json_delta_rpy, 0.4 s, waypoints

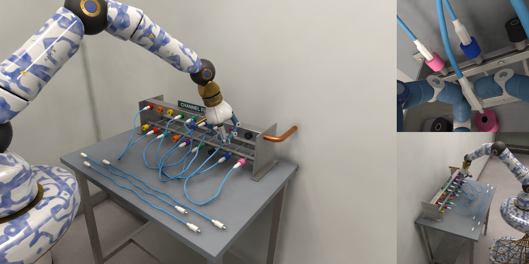R 647 -215 118, 31 -19 -93, 82 55 16, 7, tips 0 -9 132, 19 10 131, -5 2 133. Base. Camera -45 -648 511, 71 58 -41, 63 -78 0

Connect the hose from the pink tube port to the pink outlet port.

{"arm": {"position": {"x": 1.7, "y": 0.4, "z": -0.6}, "rotation": {"roll": 0.0, "pitch": -0.5, "yaw": -0.2}, "grip": 0.00, "thumb": {"thumb_x": 0.0, "thumb_y": 5.0, "thumb_z": -3.0}, "index": {"index_x": -6.2, "index_y": -2.7, "index_z": -3.0}, "middle": {"middle_x": 8.5, "middle_y": -4.3, "middle_z": -6.4}}, "base": {"forward": 0.1, "left": 0.0, "turn_left": 0.0}}
